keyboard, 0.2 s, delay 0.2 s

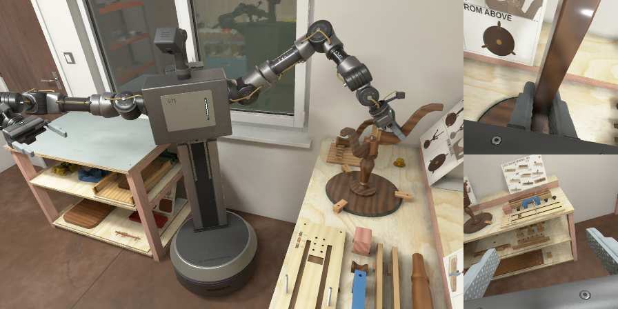R -628 422 837, 85 34 -40, -44 3 -90, 110. L 602 600 1020, 63 73 -27, -39 0 -92, 18. Base. Camera 907, -5 53 85, 100 9 0

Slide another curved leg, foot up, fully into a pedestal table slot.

L> f5 w1 x18
